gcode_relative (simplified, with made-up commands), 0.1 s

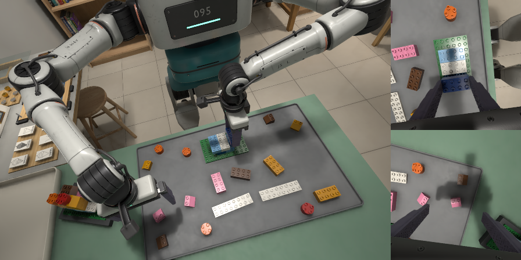R 559 -288 882, 0 -1 -100, 12 -99 0, 128. L 380 15 854, 1 0 -100, -100 -1 -1, 62. Base. Camera 718 -96 1470, -54 -1 -84, 21 97 -15

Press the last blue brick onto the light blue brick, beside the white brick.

T1 G91 G1 X0.0 Y0.0 Z0.0 A0.0 B0.0 C0.0 S128.0
T2 G91 G1 X0.2 Y-1.2 Z-3.9 A0.0 B0.0 C0.0 S52.7
